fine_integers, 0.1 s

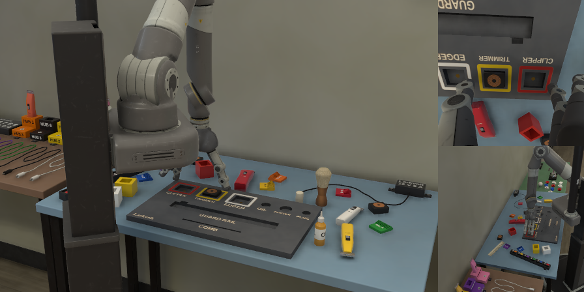R 257 295 60, 0 0 -100, -74 67 0, 152, tips 0 -89 178, 30 121 160, 0 89 179, -30 121 160. Base. Camera -130 -1240 732, 26 90 -33, 96 -28 0
25747,29478,5985,-12714,28706,-10,15230,0,-8937,17754,3034,12085,16030,0,8899,17880,-3034,12115,16013,0,0,0

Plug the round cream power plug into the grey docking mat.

25739,29471,5945,-12714,28705,-14,15207,0,-9318,17562,3034,12505,15732,0,8969,17857,-3034,12433,15655,5,0,-4
